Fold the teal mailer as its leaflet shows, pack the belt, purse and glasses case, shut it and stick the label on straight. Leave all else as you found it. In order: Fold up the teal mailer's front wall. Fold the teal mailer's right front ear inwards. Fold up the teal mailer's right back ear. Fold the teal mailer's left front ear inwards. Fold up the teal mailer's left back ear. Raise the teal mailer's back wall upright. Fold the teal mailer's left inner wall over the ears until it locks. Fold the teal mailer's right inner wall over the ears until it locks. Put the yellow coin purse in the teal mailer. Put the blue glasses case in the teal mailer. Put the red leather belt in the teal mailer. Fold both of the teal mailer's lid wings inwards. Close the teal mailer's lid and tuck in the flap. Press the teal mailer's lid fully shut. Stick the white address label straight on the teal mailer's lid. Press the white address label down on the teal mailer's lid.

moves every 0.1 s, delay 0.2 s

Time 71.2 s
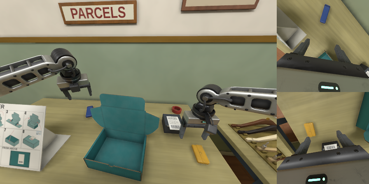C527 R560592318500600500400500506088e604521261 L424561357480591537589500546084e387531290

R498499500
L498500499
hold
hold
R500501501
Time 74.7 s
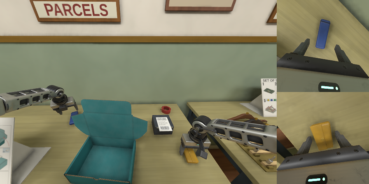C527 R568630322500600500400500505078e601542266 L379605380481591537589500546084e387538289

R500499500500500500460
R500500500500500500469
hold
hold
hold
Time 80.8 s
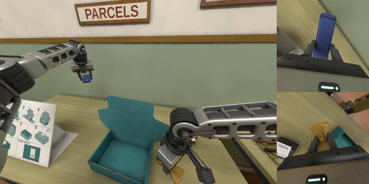C527 R528598293500600500420500440030e595521267 L412552400481591538589500545050e412520312

R500500501 L500500500 B504501576
B503500574
B503500571
B503500567
B503500560
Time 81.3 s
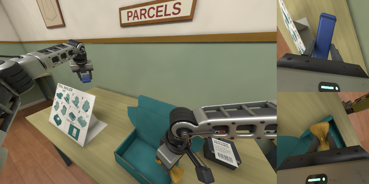C527 R528598293500600500420500440030e595521267 L412552400481591538589500545050e413520312

B503500552
R501500499 L501499500 B502500543
B502500533
L502500500 B501500521
B500500510
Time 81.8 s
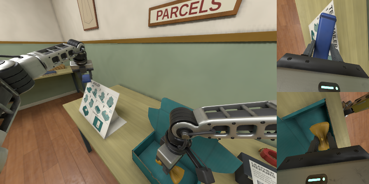C527 R528598293500600500420500440030e594521270 L413552400481591538589500545050e410520310

R501500500 L502500501
hold
hold
hold
hold
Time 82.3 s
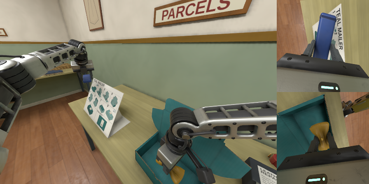C527 R528598293500600500420500440030e593521270 L413552400481591538589500545050e410520311

R492515515500498500496
R484530531500496500509
R480535536500496500500
R482535534501496500500 L503500498500501500500
R489536520 L517501484500505500500
R496536507 L530503470500509500500
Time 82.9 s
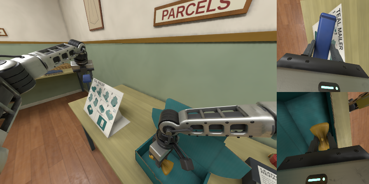C527 R523608303500600499422500437030e585529276 L413552400481591538589500545050e411520310

R500531501 L536503463499511500500
R500524500 L538503463499512500500
R500517500 L539504464499512500500
R500511500500500500500 L539504463499511500500
L538504463499511500500
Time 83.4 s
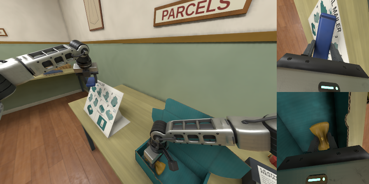C527 R520627309500600500424500435030e578541279 L430554383487590541596501528050e399523302

R500501500500500500533 L538504463499512500500
L538504463498512500500
R500499500 L538505463498512500500e500496499
R500496500 L538506464499512500500
R500489500 L538506465499511500500
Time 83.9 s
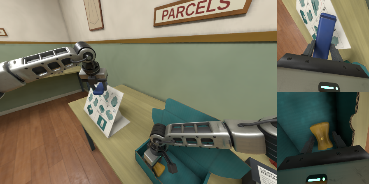C527 R520629309500600500424500435063e578542279 L451556363496591541600502506050e396523300

R500471500 L539508466499511500500
R500454500 L538510467499512500500
R502447499e508467496 L538512467499512500500
R504448497500501500504e510465493 L538514468499512500500
R513452492502506500500e517468488 L538516469499512500500
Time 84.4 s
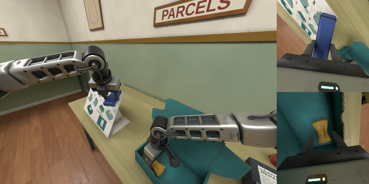C527 R520614309500600500424500435063e581531278 L472561344504592540599502484050e402521305

R521456486504511501503 L538517469499511500500
R527459483505514501500 L538518470499511500500e527495517
R530460481505515501503 L538520471499512499500e531496516
R531460481505515501500 L538521472499512499500e534497516
R531461480505515501504 L538521472499512500500e538502517
